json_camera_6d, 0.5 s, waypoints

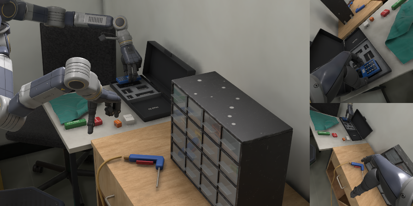R -157 55 1518, 0 88 48, 52 -41 75, 96, tips 15 -12 123, 23 106 124, 6 106 125, -10 40 66, -22 39 60. L -115 -119 2254, 0 87 50, -45 -44 77, 39, tips 15 -19 124, 23 -73 125, 6 -73 125, -10 -43 56, -22 -42 51. Base. Camera 996, 0 -88 -48
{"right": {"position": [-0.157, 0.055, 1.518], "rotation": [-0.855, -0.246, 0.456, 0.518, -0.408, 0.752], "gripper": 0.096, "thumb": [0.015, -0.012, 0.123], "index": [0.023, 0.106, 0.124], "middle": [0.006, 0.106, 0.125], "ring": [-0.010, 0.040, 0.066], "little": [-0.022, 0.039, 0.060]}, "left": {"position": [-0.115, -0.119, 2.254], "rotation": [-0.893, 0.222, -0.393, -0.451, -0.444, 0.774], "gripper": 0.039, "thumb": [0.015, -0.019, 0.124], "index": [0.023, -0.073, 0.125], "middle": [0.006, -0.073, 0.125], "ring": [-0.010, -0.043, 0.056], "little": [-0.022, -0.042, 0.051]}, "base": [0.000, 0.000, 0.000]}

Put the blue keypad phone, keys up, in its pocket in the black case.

{"right": {"position": [-0.157, 0.055, 1.518], "rotation": [-0.855, -0.236, 0.462, 0.519, -0.403, 0.753], "gripper": 0.096, "thumb": [0.015, -0.012, 0.123], "index": [0.023, 0.106, 0.124], "middle": [0.005, 0.106, 0.125], "ring": [-0.010, 0.040, 0.066], "little": [-0.021, 0.039, 0.060]}, "left": {"position": [-0.113, -0.107, 2.258], "rotation": [-0.893, 0.244, -0.379, -0.449, -0.534, 0.716], "gripper": 0.025, "thumb": [0.016, -0.036, 0.121], "index": [0.023, -0.064, 0.123], "middle": [0.006, -0.064, 0.123], "ring": [-0.010, -0.044, 0.056], "little": [-0.021, -0.041, 0.052]}, "base": [0.000, 0.000, 0.000]}
